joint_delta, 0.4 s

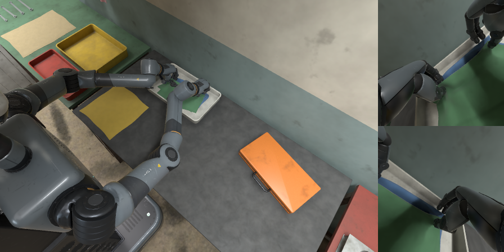R joints 57 7 -54 44 7 -47 62, 772 3 44, 22 -1 -98, 98 2 22, 23, tips 17 27 124, 25 67 125, 6 66 124, -13 40 67. L joints 48 40 -58 77 29 -51 56, 726 176 42, 8 0 -100, -100 -1 -8, 0, tips 18 -43 121, 25 -59 123, 6 -54 124, -14 -43 57. Torso joints 657. Base. Camera 194 -430 977, 36 32 -88, 67 -74 0

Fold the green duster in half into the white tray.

R500500500500500500500501t499500500i500500500m500500500r500500500 L491497501497459521521525t499517502i501492501m500488501r500502509 B500500500
